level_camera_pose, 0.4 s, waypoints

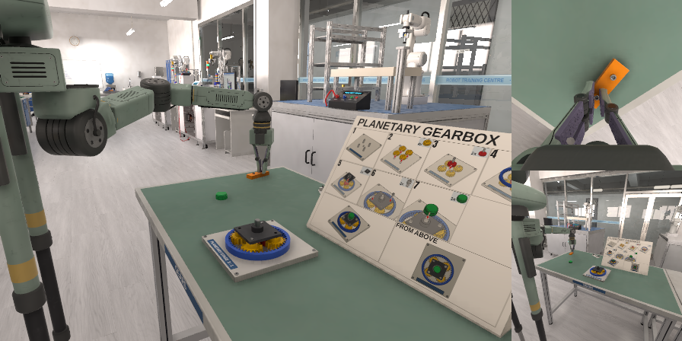R 22 322 1180, 0 100 0, -98 0 20, 8. Base. Camera 354, 0 27 96, 100 0 0
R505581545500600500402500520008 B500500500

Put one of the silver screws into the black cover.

R505567543500600500402500521000
